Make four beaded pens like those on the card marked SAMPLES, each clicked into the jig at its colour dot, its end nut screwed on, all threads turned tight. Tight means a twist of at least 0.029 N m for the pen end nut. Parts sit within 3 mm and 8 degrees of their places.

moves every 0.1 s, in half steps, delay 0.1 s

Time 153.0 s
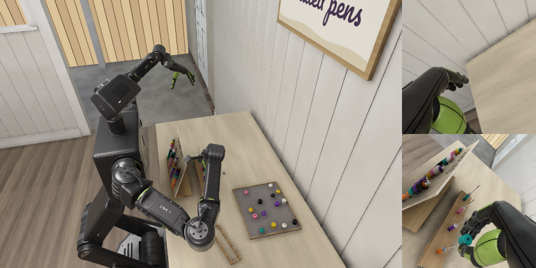C538 R503712455501600501481500598012t515534625i524561625m507561625r490542556l478541551e497685361 L472671579500600500405500470096t515512623i521394624m504394625r487393622l472396602e392671589

hold
R499512494
R499524492
R499526492
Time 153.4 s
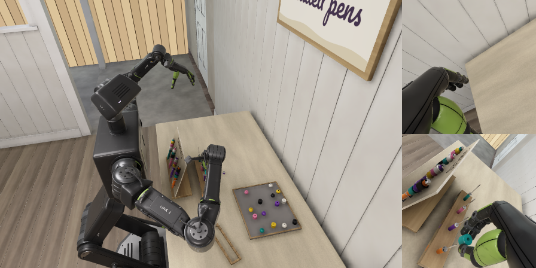C538 R503714455500600501481499598012t515534625i524561625m507561625r490542556l478541551e497686360 L472672579500600500405500470096t515512623i521394624m504394625r487393622l472396602e392671589

R498518496m499493497r500501500
R498514498
R500512498
hold
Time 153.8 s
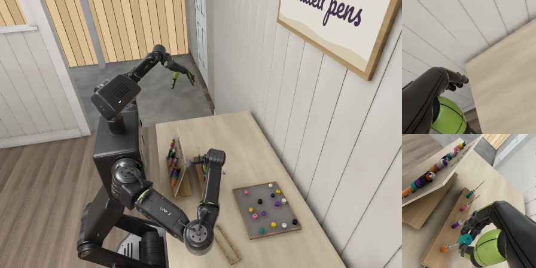C538 R503718454500600501480499598011t515534624i524561625m506559625r490543556l478541551e496688359 L472671579500600500405500470096t515512623i521394624m504394625r487393622l472396602e392671589

hold
hold
R498514498t501508498m500495498
R498530498
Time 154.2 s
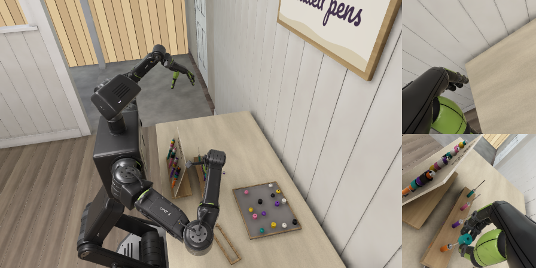C538 R503719454500600501480499598011t515534624i524561625m506559625r490543556l478541551e495689359 L472671579500600500405500470096t515512623i521394624m504394625r487393622l472396602e392671589

R498544496500500498500
R498548496
R498544498
R498532498
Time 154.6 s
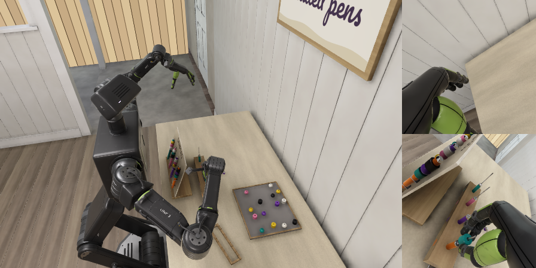C538 R503729454501600501481500598011t515534625i524561625m506559625r490543556l478541551e494692359 L472671579500600500405500470096t515512623i521394624m504394625r487393622l472396602e392671589

R498516498
hold
hold
hold
Rt501504499i499498500m500497499
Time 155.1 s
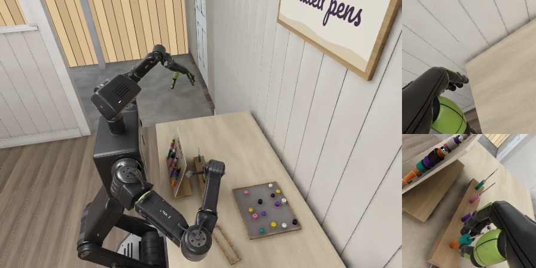C538 R503732454501600501481500598011t515534625i524561625m506559625r490543556l478541551e493695358 L472671579500600500405500470096t515512623i521394624m504394625r487393622l472396602e392671589

R498496498t501500500i500500501m500499500
Rt500498500i500502500m500502500
Rt500496500i500504500m500504500
Rt500491500i500509500m500509500r500499502l500499501
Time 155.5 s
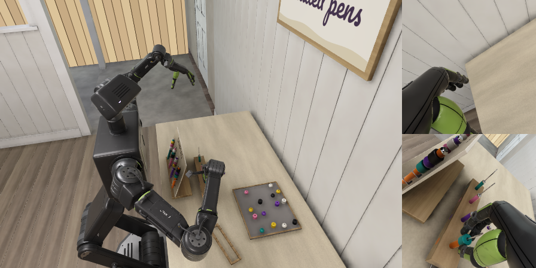C538 R503732454501600501481500598014t516532625i524562626m506560625r490543556l478541551e493694358 L472671579500600500405500470096t515512623i521394624m504394625r487393622l472396602e392671589

Ri500508500m500509500r500500504l500499504
R500496496t500495500i500503500m500505500r500499505l500499503
R500490496r500499503l501498504
R500478498r500497504l501499504
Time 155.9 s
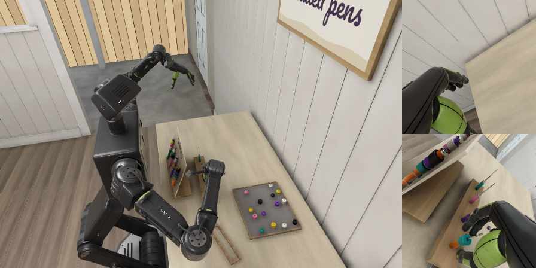C538 R503731454501600501480500598030t515525625i524570625m506569625r490542560l478540555e493694358 L472671579500600500405500470096t515512623i521394624m504394625r487393622l472396602e392671589

R500456498r500498504l501499504
R500436498
R502434498r500500502l500500502
R507442495r500500502
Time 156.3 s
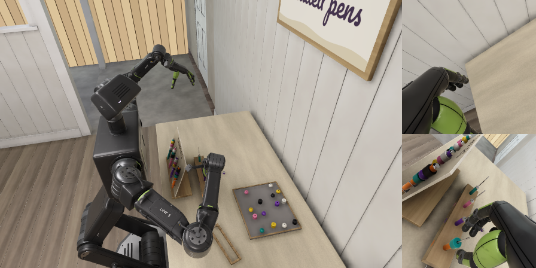C538 R503721454501600501481499598029t515524625i524569626m506569625r490540564l479539559e494691359 L472671579500600500405500470096t515512623i521394624m504394625r487393622l472396602e392671589

R530464482
R555484470
R576500461i499500500
R590512456
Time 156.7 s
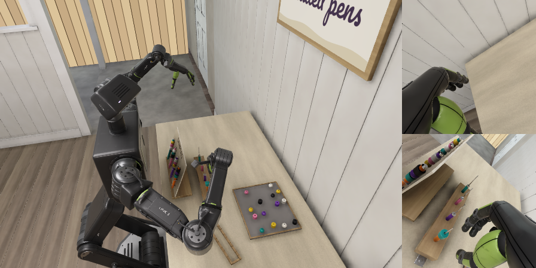C538 R512715450501600501480499598029t515525625i524569626m506569625r490540566l478539560e495687359 L471671579500600500405500470096t515512623i521394624m504394625r487393622l472396602e392671589

R593520453
R593524453
R591526453
R591528453498502500500
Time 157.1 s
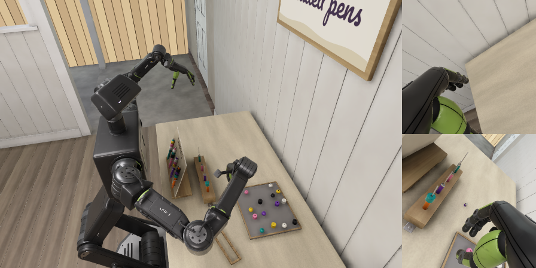C538 R533719441501600501480499598029t515525625i523569626m506569625r490540566l478539560e495689359 L472671579500600500405500470096t515512623i521394624m504394625r487393622l472396602e392671589

R589532454
R588538456
R584548458
R576556461
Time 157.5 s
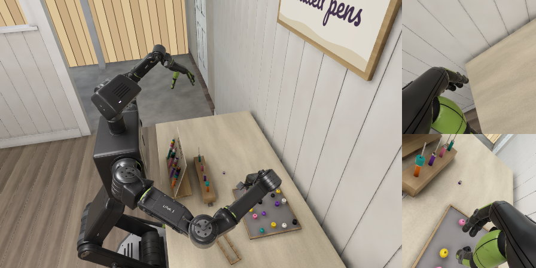C538 R552727432500600501481499598029t515525625i523569626m506569625r490540566l478539560e499690365 L472671579500600500405500470096t515512623i521394624m504394625r487393622l472396602e392671589

R559562469
R540562477
R521548488
R507532495
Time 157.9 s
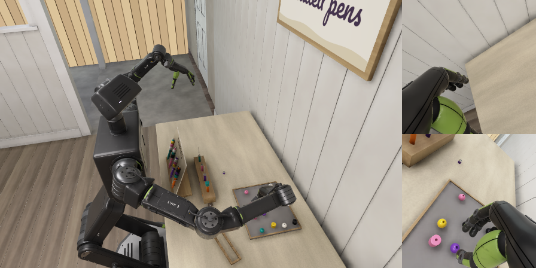C538 R564741426500600501481499598029t515525625i523569626m506569625r490540566l478539560e503693375 L472671579500600500405500470096t515512623i521394624m504394625r487393622l472396602e392671589

R500514498
hold
hold
hold
R500506498
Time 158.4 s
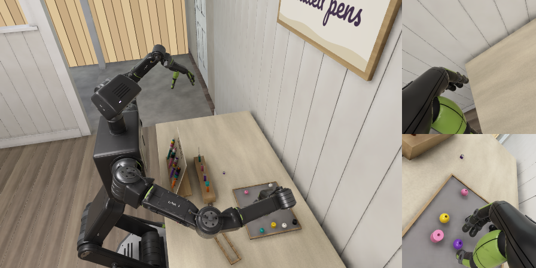C538 R565744426501600500481500598029t515525625i523569626m506569625r490540566l478539560e503694376 L472671579500600500405500470096t515512623i521394624m504394625r487393622l472396602e392671589

R500514500500498498500
R498522500
R498526498
R498524498
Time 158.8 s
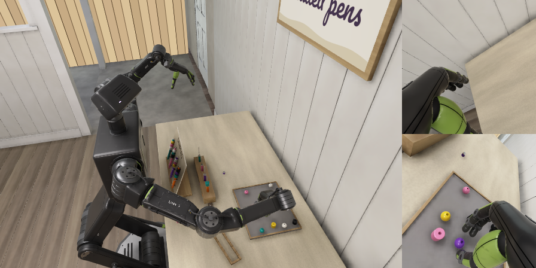C538 R565747426501600500480500598029t515525625i523569626m506569625r490540566l478539560e503695377 L472671579500600500405500470096t515512623i521394624m504394625r487393622l472396602e392671589

R498516498
R498508498
hold
hold
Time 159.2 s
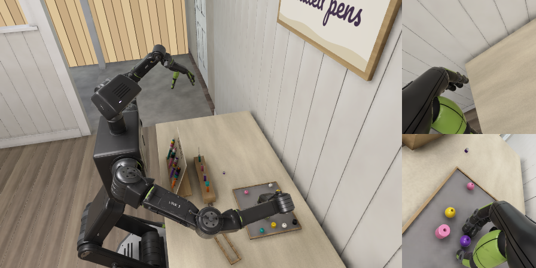C538 R565751426501600500481500598029t515525625i523569626m506569625r490540566l478539560e503697378 L472671579500600500405500470096t515512623i521394624m504394625r487393622l472396602e392671589

hold
Rt500506500i500495500m500496500
hold
Rt499506500i500494500m500496500
Rt499505500i500494500m500496500
Rt500505500i500494500m500496501
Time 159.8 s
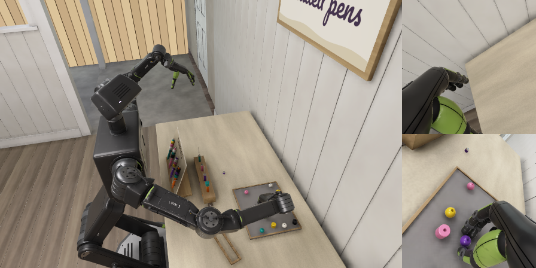C538 R565751426501600500481500598020t515530625i523564626m506565625r490540566l478539560e503697378 L472671579500600500405500470096t515512623i521394624m504394625r487393622l472396602e392671589

Rt500505500i500494500m500496501
Rt500501499i500499499m500495500
Rm500494499
Rt500503499i500498499m500499499
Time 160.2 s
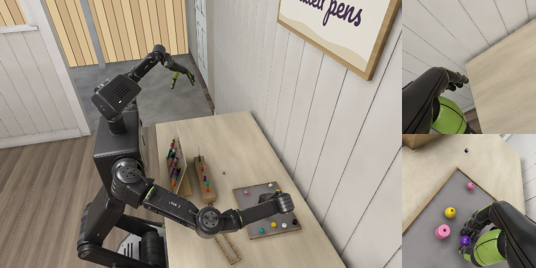C538 R565751426501600500480500598013t515532625i524560626m506560626r490540566l478539560e503697378 L472671579500600500405500470096t515512623i521394624m504394625r487393622l472396602e392671589

Rt501509498i500495499m500499499r500500499l501500499
Rt501511498i499494499m500499499r500500497l501500497
Rt501509498i499495499m500497499
R498492498i499495499m500496498r500500497
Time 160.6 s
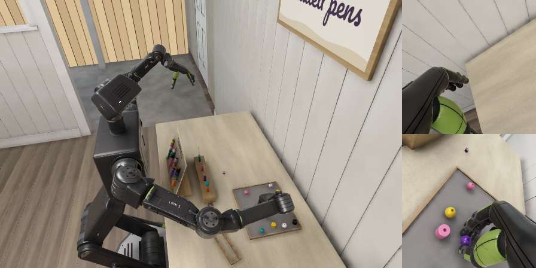C538 R565751426501600500481500598011t515534625i524559626m506560626r490540565l479539559e503697378 L472671579500600500405500470096t515512623i521394624m504394625r487393622l472396602e392671589

R498484498r500500497l500500498
R496470500l500500498
R492456501t500508498r500500497l500500498
R479446508r500501498l500501498
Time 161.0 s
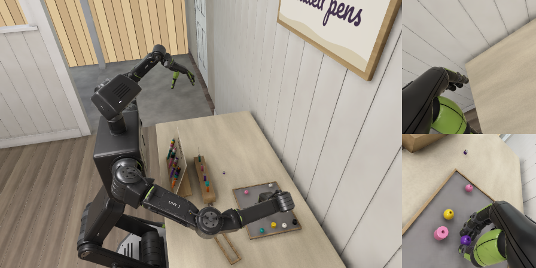C538 R565748426501600500480500598011t515534625i524558626m506560625r490540561l479539556e503696377 L472671579500600500405500470096t515512623i521394624m504394625r487393622l472396602e392671589

R456444519r500501498
R435446528l500501498
R423446533502502502500t500509497m500495498r500501498
R419450535t500510497i499495498l500501498
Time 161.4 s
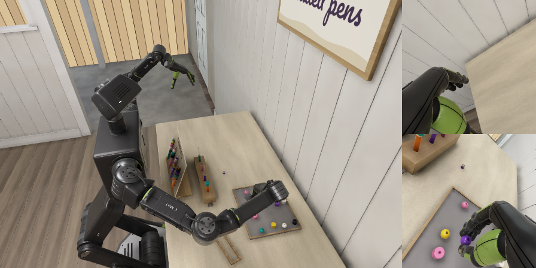C538 R556736430502600500480500598010t515534625i524558626m506560625r490541559l479540554e500693369 L472671579500600500405500470096t515512623i521394624m504394625r487393622l472396602e392671589

R418454538
R416454540r499501499
R416456540i499496499r499501499l500501499e489480477
R414458538e492482483
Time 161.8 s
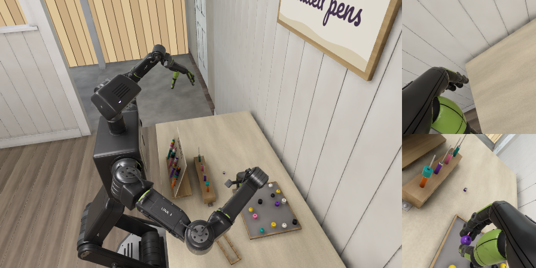C538 R538726438501600500481500598009t515534624i524557625m506560625r490541557l478541552e496691361 L472671579500600500405500470096t515512623i521394624m504394625r487393622l472396602e392671589

R414458538
R416458538t500508498i499497499r500501499
R416460540t500509498
R422464537t500508498
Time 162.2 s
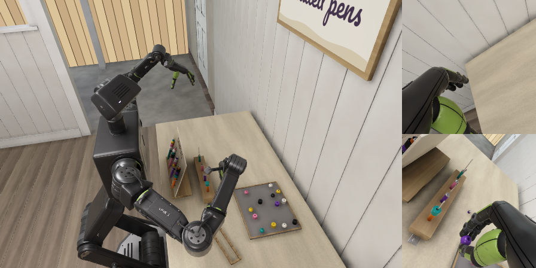C538 R520718447501600500481500598009t515534624i524557625m506560625r490542557l478542551e495688358 L472671579500600500405500470096t515512623i521394624m504394625r487393622l472396602e392671589

R431472530t500507498i499498499r500500501l501499501
R446482522
R465492514
R481498506m500496499r500500501l500500501
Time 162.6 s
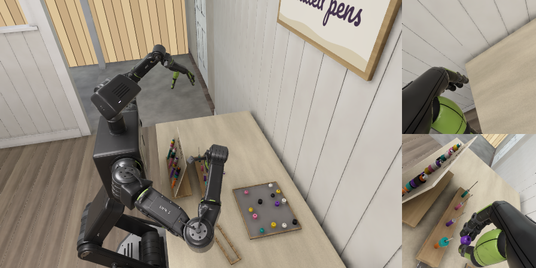C538 R505712454501600501481500598010t515534625i524557625m506560625r490542557l478541552e496685360 L472672579500600500405500470096t515512623i521394624m504394625r487393622l472396602e392671589

hold
hold
hold
hold
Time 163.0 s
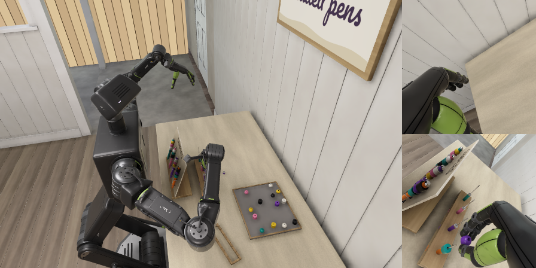C538 R502712455501600501481500598010t515534625i524558625m506560626r490542558l478541553e497685361 L472671579500600500405500470096t515512623i521394624m504394625r487393622l472396602e392671589

R499512494
R497524492i499496499m500495498
R497524494t501508498
R500518496502500500500i499495499
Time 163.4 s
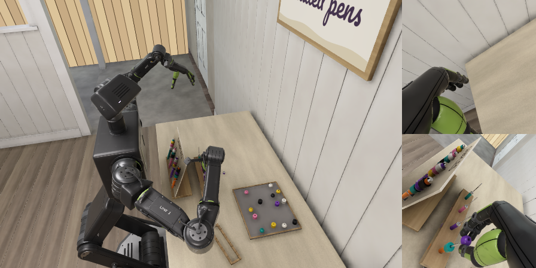C538 R502715454501600501481500598011t515534625i524559626m506560626r490542558l478541553e496687360 L472671579500600500405500470096t515512623i521394624m504394625r487393622l472396602e392671589

R500514496
R498512498t500509498r500500499
R498506498
Rt500509497l500500499
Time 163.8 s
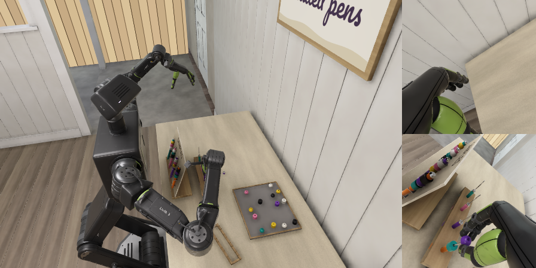C538 R502719454501600501481499598011t515534625i524559626m506560626r490542558l478541553e495688359 L472671579500600500405500470096t515512623i521394624m504394625r487393622l472396602e392671589

hold
hold
R498518498t501510497i499495498r500501499
R498538498498500500500m500495497
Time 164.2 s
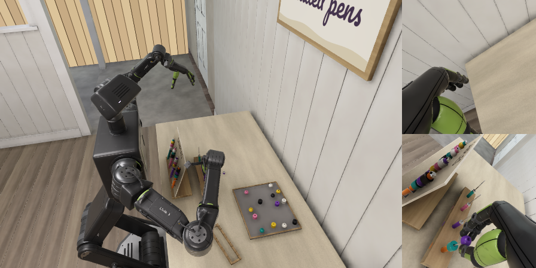C538 R503719454501600501481499598011t514534624i524559626m506560626r490542557l478541552e495689359 L472671579500600500405500470096t515512623i521394624m504394625r487393622l472396602e392671589

R498542498
R498532498l501501499
R498518498
hold
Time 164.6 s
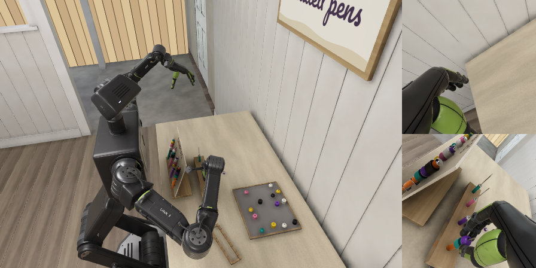C538 R502727454500600500481500598010t514534624i524558626m506560625r490543556l478542551e494692359 L472671579500600500405500470096t515512623i521394624m504394625r487393622l472396602e392671589

hold
hold
Rt501505499i499497499m500497499
Rt500501500i500500501m500499500
Rt500498500i500502500m500502500
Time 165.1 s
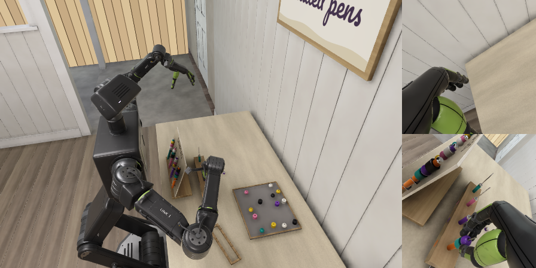C538 R502728454501600500481500598011t515534625i524558626m506560625r490543556l478542551e494692359 L472671579500600500405500470096t515512623i521394624m504394625r487393622l472396602e392671589

Rt500496500i500504500m500504500
Rt500491499i501512499m500510499r500499502l500499501
Ri500511499m500510500r500500504l501497503
R500496498i499506499m500505500r500498506l500499504
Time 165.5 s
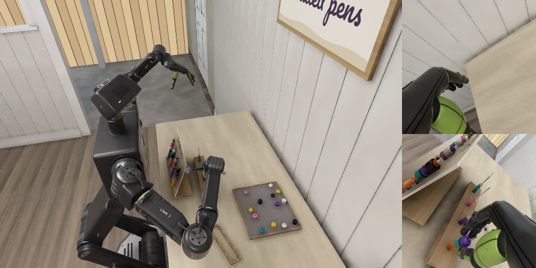C538 R502727454501600500481500598019t514529625i524563626m506564625r490543557l478542551e494692359 L472671579500600500405500470096t515512623i521394624m504394625r487393622l472396602e392671589

R500488498t501499500i499501500r500499503l500499503
R498476498i499499500r500497504l499501504
R498458498r500498503l500499504
R502444498l501499504
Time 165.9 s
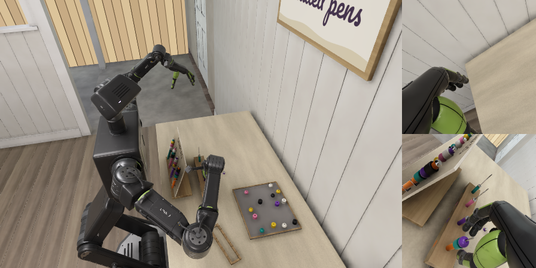C538 R502725454500600500481500598030t515524624i524570625m506569625r490541562l478540555e494692359 L472671579500600500405500470096t515512623i521394624m504394625r487393622l472396602e392671589

R513450494r500500502
R527468491
R551492486r500501501
R574512481
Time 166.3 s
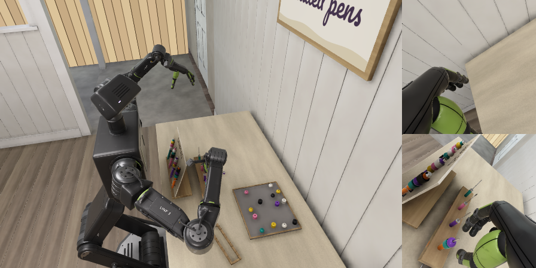C538 R505716454501600500481500598030t515525624i523569625m506569625r490540565l479539559e496688360 L471671579500600500405500470096t515512623i521394624m504394625r487393622l472396602e392671589

R588526478
R594532477
R594538477500500498500
R594540477
